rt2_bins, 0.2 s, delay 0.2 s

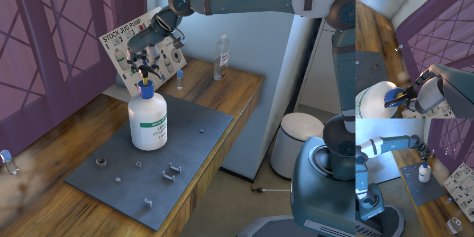R 636 41 295, 8 -21 -97, 94 35 0, 17, tips 15 25 124, 15 69 125, 6 44 66. Base. Camera 251 712 721, 30 -72 -63, -92 -38 0

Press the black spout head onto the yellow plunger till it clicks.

0 128 128 128 128 128 128 251 128 128 128 128 128 128 128 128 128 128 128 128
